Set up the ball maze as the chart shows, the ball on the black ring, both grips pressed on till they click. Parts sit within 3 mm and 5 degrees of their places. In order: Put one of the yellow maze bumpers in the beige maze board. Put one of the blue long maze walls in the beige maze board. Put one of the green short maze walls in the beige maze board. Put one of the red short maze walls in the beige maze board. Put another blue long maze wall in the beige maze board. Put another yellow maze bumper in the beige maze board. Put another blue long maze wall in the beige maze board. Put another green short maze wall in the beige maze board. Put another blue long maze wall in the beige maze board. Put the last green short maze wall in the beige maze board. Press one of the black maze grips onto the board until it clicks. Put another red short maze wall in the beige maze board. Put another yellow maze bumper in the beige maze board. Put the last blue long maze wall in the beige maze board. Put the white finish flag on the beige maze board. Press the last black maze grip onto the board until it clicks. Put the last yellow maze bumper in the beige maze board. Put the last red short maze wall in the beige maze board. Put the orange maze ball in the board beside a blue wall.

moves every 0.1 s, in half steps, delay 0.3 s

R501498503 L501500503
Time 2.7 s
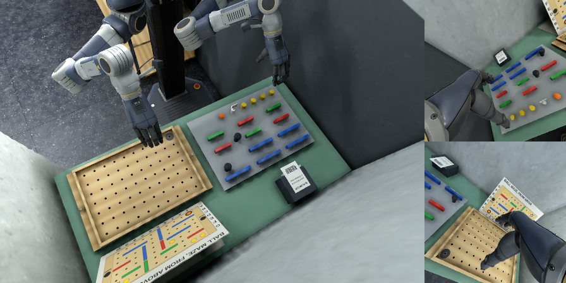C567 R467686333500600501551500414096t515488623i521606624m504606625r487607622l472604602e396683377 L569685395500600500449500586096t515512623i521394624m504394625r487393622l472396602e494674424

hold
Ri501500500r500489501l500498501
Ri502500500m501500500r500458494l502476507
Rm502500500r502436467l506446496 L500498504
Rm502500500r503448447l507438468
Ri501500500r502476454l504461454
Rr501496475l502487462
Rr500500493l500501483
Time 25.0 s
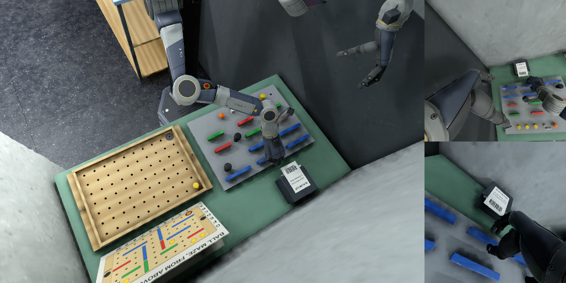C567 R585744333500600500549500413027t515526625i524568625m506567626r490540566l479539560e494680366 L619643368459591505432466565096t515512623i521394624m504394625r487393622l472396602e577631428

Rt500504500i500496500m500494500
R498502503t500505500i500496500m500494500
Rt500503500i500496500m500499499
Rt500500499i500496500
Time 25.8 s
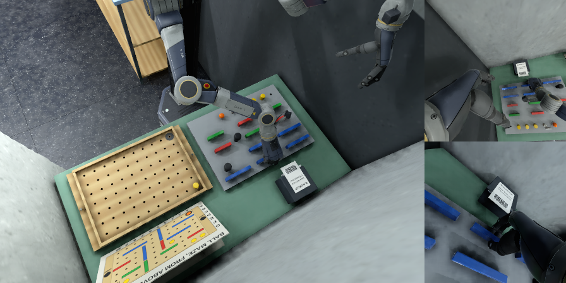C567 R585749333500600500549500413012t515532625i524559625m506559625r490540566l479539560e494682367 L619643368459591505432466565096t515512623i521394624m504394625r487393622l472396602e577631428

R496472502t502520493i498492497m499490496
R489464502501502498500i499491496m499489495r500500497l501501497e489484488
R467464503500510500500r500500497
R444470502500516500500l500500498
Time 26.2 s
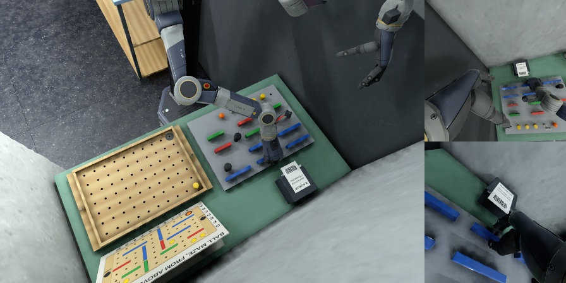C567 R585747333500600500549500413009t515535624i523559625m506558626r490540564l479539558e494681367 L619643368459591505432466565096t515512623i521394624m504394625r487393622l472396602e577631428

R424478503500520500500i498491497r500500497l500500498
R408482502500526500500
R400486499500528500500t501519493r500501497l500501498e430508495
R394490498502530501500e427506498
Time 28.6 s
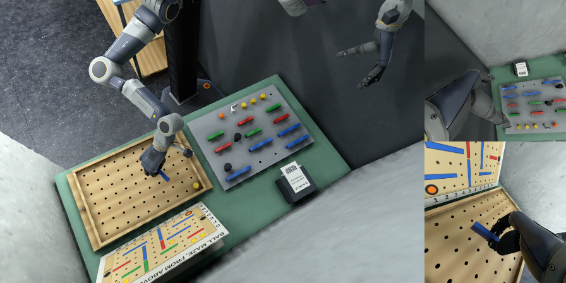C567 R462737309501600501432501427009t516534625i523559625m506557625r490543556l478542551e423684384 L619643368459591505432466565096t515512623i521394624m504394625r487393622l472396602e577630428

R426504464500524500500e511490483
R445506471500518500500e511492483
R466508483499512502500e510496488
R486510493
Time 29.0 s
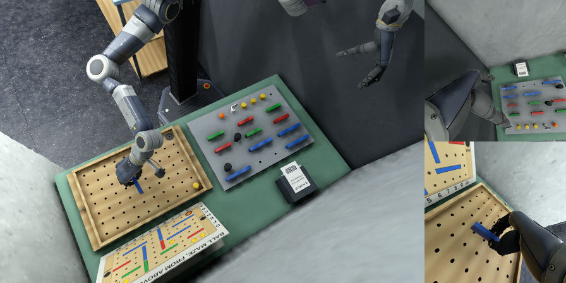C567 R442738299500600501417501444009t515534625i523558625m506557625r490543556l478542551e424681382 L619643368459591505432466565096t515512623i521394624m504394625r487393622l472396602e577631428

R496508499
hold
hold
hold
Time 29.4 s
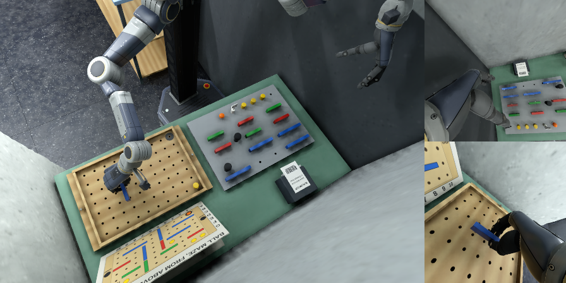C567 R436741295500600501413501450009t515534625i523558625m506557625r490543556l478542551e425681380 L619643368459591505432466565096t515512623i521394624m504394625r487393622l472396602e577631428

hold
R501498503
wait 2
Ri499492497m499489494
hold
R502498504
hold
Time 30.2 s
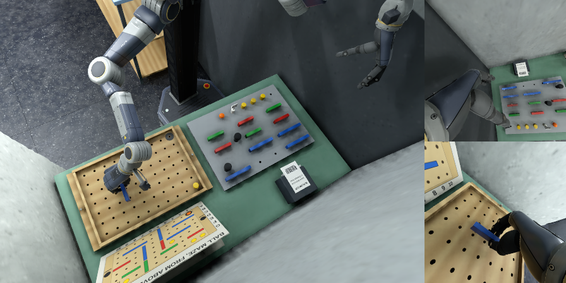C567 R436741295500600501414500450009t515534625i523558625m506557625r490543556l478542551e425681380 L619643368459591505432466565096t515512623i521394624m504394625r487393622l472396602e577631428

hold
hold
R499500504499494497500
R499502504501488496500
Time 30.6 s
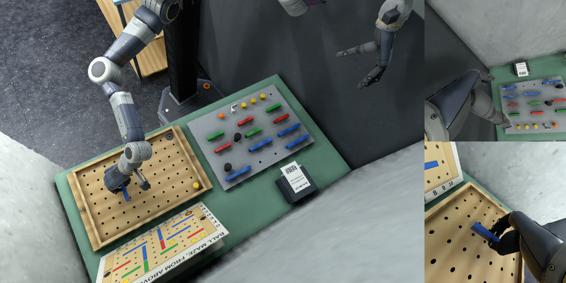C567 R436741295500600501414500450009t515534625i524558625m505557625r490543556l478542551e425681380 L619643368459591505432466565096t515512623i521394624m504394625r487393622l472396602e577631428

R498512503
R499520504
R501520503t499519493
R501512503
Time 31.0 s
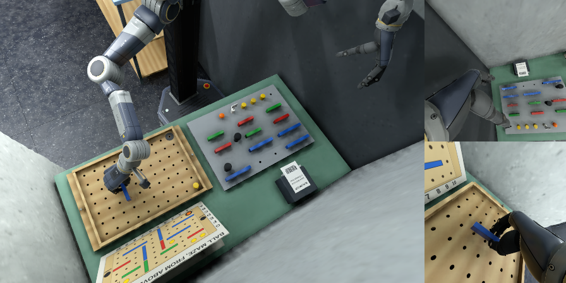C567 R436743295502600501416502445009t515534625i524558625m505557625r490543556l478542551e424682382 L619643368459591505432466565096t515512623i521394624m504394625r487393622l472396602e577630428

R501512503
R501512503500500500500
R501508503
hold
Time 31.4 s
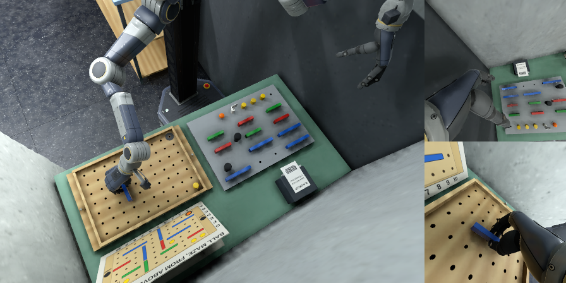C567 R436747295502600501416502445009t515534625i524558625m505557625r490543556l478542551e425684382 L619643368459591505432466565096t515512623i521394624m504394625r487393622l472396602e577630428

hold
hold
R501500503t500510498i499496499m500494498
R501502503t499500500i500499500m500499500
Rt500499500i500502500m500501500
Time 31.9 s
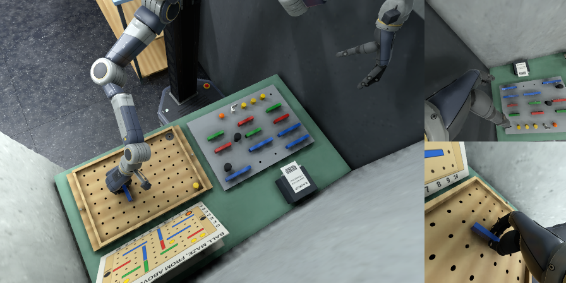C567 R436748295502600501416502445009t515534625i524558625m505557625r490543556l478542551e426684382 L619643368459591505432466565096t515512623i521394624m504394625r487393622l472396602e577631428

R501496503t500498500i500503500m500503500
R501490503t500497500i500504500m500504500
R501478503t500493499i500508500m500509500r500499502l500499501
R503462507500498500500t500493499m500509500r500497503l501497503e491482496
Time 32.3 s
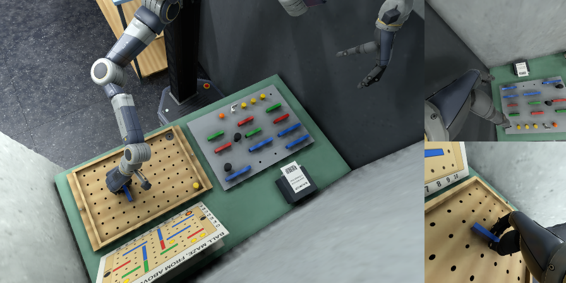C567 R436749295502600501416502445013t515531625i524560625m505559625r490543556l478542551e426685382 L619643368459591505432466565096t515512623i521394624m504394625r487393622l472396602e577631428

R513452513500496500500m501507500r500499505l501498505e487478498
R536450526500490500500t500498500i500502500r500499503
R560454539500484500500i500501500r500501505l500500502
R579466551500478500500r500499505l500501503
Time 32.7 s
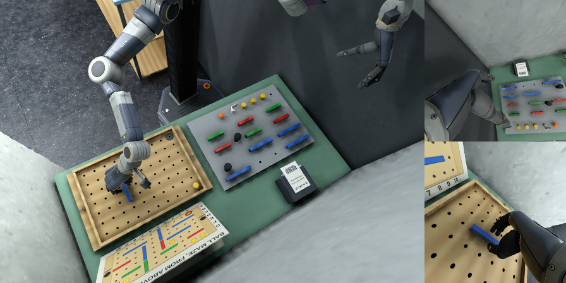C567 R437742296502600501417502444028t515525624i524568625m505568625r490541559l479539554e424682382 L619643368459591505432466565096t515512623i521394624m504394625r487393622l472396602e577630428

R589480558500476500500r500499505e496504507
R594490561500476500500l500500503e502506501
R594496561500474500500e508510498
R597498561500474500500e516514494
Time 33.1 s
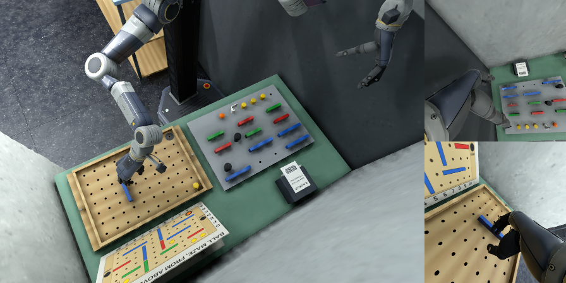C567 R453734306502600501427502432030t514524624i524568625m506569625r490541565l478540557e421682385 L619643368459591505432466565096t515512623i521394624m504394625r487393622l472396602e577631428

R597498561502474501500e519512489
R594500561502474501500e524512485
R594500561500476500500e529512481
R594498561501476498500e534510477
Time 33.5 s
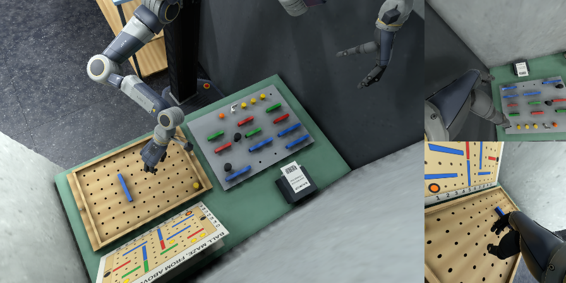C567 R474734319501600501441501419030t514524624i524569625m506569625r490540566l478539559e423685384 L619643368459591505432466565096t515512623i521394624m504394625r487393622l472396602e577630428

R594498561501474498500e541510474
R594498561500474500500e547510471
R595498562500474500500e555510471
R595498562500474500500e560510470
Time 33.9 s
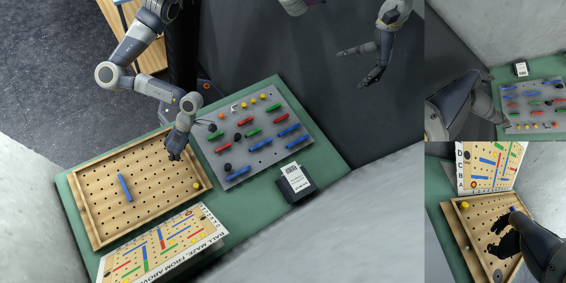C567 R494734332501600501458501409030t514524624i524569625m506569625r490540566l478539559e430687380 L619643368459591505432466565096t515512623i521394624m504394625r487393622l472396602e577630428

R595500560500476500500e567510470
R594500561500474500500e571508472
R594498561498474499500e575506477
R594498561498476499500e581504479
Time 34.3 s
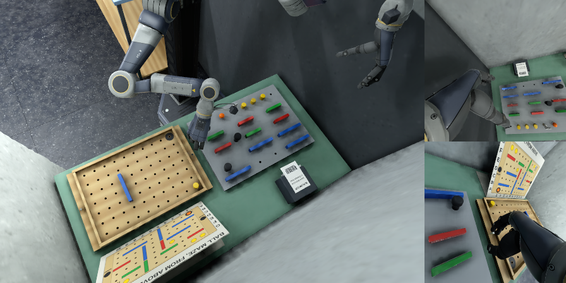C567 R515734345500600501476501403030t514524624i524569625m506569625r490540566l478539559e444689373 L619643368459591505432466565096t515512623i521394624m504394625r487393622l472396602e577631428

R594498561501474498500e582504484
R594498561501474498500e584502488
R594498561500474500500e588498493
R592498560500474500500e589496499
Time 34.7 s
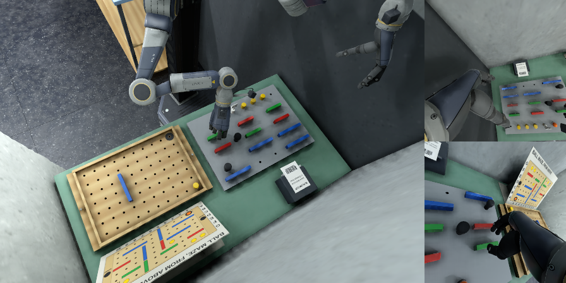C567 R536734358500600501495501400030t514524624i524569625m506569625r490540566l478539559e461690369 L619643368459591505432466565096t515512623i521394624m504394625r487393622l472396602e577631428

R592498560498476499500e586494504
R594500561499476497500e587492509
R595502560499474497500e584488514
R592504560500474500500e582488520
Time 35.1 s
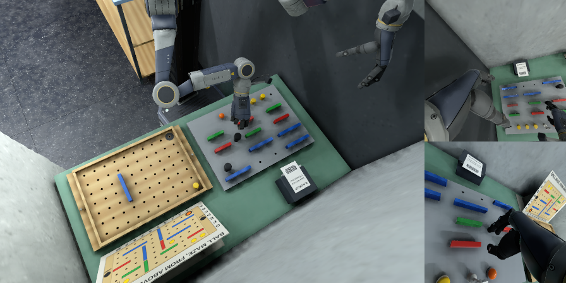C567 R557734371499600500514500401030t514524624i524569625m506569625r490540566l478539559e480690368 L619643368459591505432466565096t515512623i521394624m504394625r487393622l472396602e577631428

R592504560500474500500e580486524
R592506560499474497500e577488529
R587510557499476497500e569488533
R574516548499480497500e556490532
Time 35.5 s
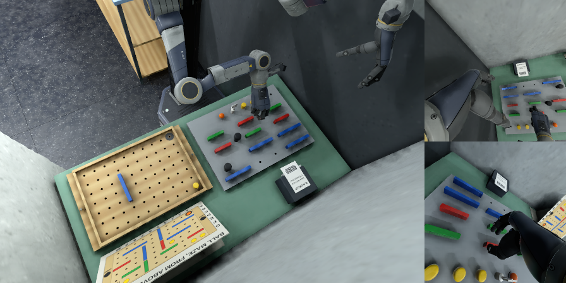C567 R577735384499600500533501406030t514524624i524569625m506569625r490540566l478539559e499687373 L619643368459591505432466565096t515512623i521394624m504394625r487393622l472396602e577631428

R555520536501484498500
R532520521501490498500
R512518508
R501512503
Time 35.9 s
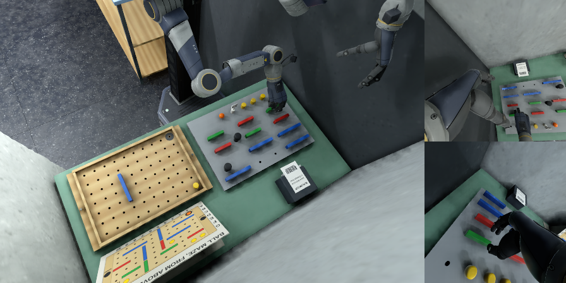C567 R594738394499600500547500412030t514524624i524569625m506569625r490540566l478539559e512685380 L619643368459591505432466565096t515512623i521394624m504394625r487393622l472396602e577631428

R497506501
hold
hold
hold
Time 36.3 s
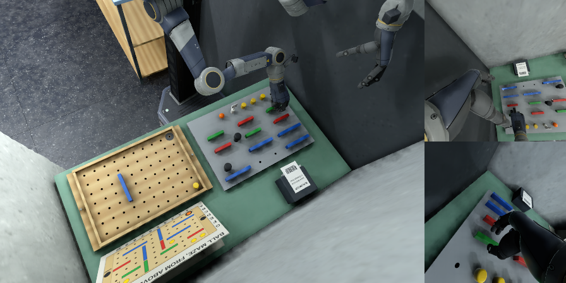C567 R596741395500600500549500413030t514524624i524569625m506569625r490540566l478539559e513686381 L619643368459591505432466565096t515512623i521394624m504394625r487393622l472396602e577631428

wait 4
R497500501
hold
hold
R497498501
hold
R497502501t501505500i500497500m500496500
R499514502i500496500m500495500
R499528502499498502500t500505500i500496500m500495500
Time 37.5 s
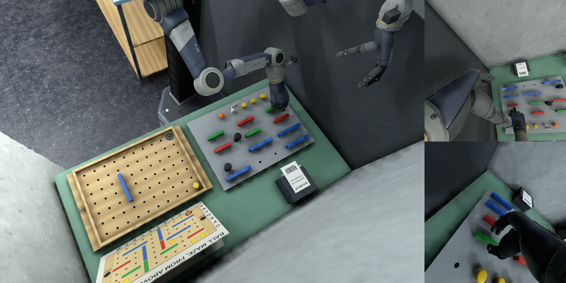C567 R596741395500600500549500413030t514524624i524569625m506569625r490540566l478539559e513686381 L619643368459591505432466565096t515512623i521394624m504394625r487393622l472396602e577631428

R499528502t500505500i500496500m500495500
R499522502i500496500m500495500
R497514501t500504500i500496500m500495500
R497508501t500504500i500495500m500495500
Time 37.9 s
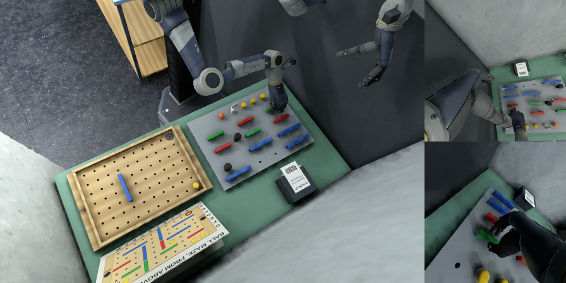C567 R596746395499600500550500413019t515530624i524564625m506564625r490540566l478539559e513688382 L619643368459591505432466565096t515512623i521394624m504394625r487393622l472396602e577631428

Rt500505500i500495500m500495500
Rt500499500i500495500m500500499
Rt500505498i500499499m500497498
Rt501513496i499496498m500494497r500500498l501500499
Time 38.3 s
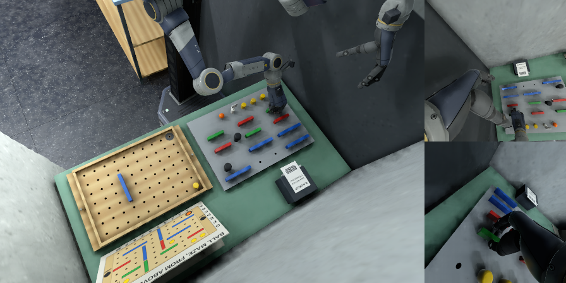C567 R596749395499600500549500413011t515533625i524559626m506559626r490540566l478539559e512689383 L619643368459591505432466565096t515512623i521394624m504394625r487393622l472396602e577631428

R499498502t502521493i498494497m499491496r500500497l501500497
R499492502t502520493i498492497
R499484502m499491496r500500497
R498472499i499491497r500500497l501500498e504486491
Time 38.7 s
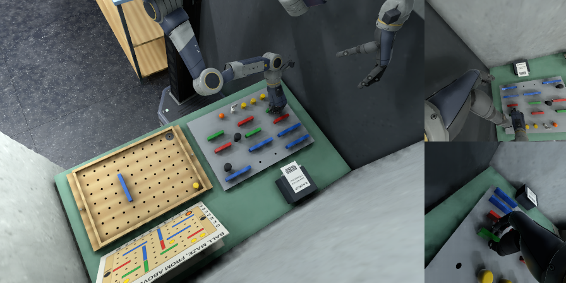C567 R596749395499600500549500413010t515534624i524559625m506558625r490540565l479539558e512689383 L619643368459591505432466565096t515512623i521394624m504394625r487393622l472396602e577631428

R495460497l501501498e502482487
R482452488r500500497l500501498e488484478
R468448476e474486471
R450452460r500501497l500500498e454490460
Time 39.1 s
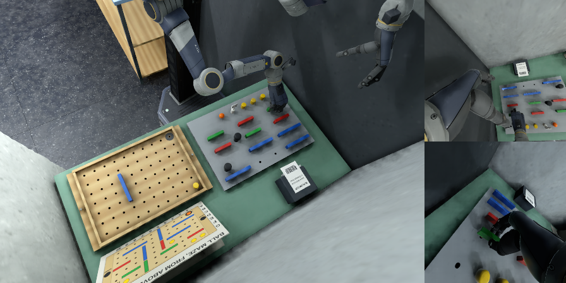C567 R595743395500600500550500413009t515535624i524559625m506558625r490540561l479540555e512686381 L619643368459591505432466565096t515512623i521394624m504394625r487393622l472396602e577631428

R434458447e436492456
R423468438r500501498l500501498e420496455
R418474435e409498460
R415482433r499501498e402500467
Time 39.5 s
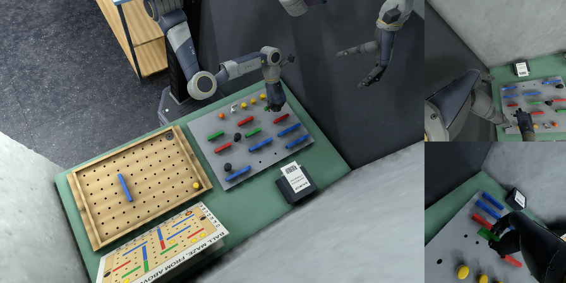C567 R585733386500600500549500413009t515535624i524559625m506558625r490541558l479540553e502684373 L619643368458591505432466565096t515512623i521394624m504394625r487393622l472396602e577631428

R415488433e399498475
R415494433e397496483
R413494431r500502499l500500499e396494492
R413496431e396492499
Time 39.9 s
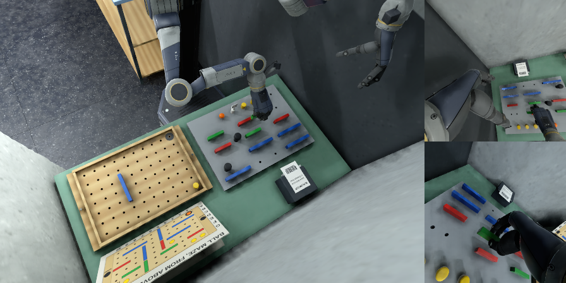C567 R567729371500600500550500413009t515535624i524559625m506558625r490542556l478541552e481684365 L619643368459591505432466565096t515512623i521394624m504394625r487393622l472396602e577631428

R415498433e400490506
R416498431e403488513
R416500431e406486520
R415500433e413484524
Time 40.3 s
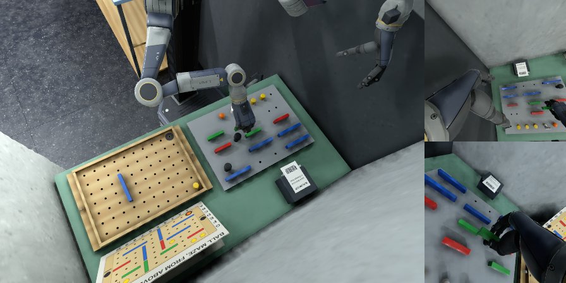C567 R549728356500600500550500413009t515535624i524559625m506558625r490543556l478541551e457682365 L619643368459591505432466565096t515512623i521394624m504394625r487393622l472396602e577631428

R415498433e419482528
R415498433e428480529
R415498433e435478529
R415498433e444480530
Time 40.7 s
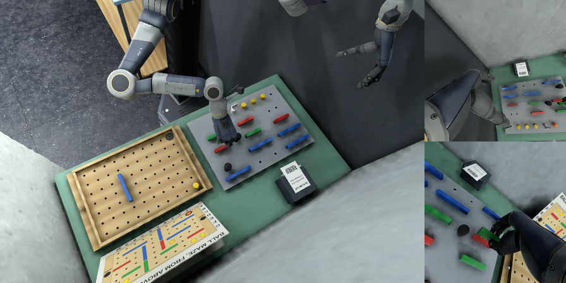C567 R530728341500600500550500413009t515535624i524559625m506558625r490543556l478541551e437679370 L619643368459591505432466565096t515512623i521394624m504394625r487393622l472396602e577630428

R416498431e454478527
R416498431e460478524
R415500433e467482521
R417502434e475484517
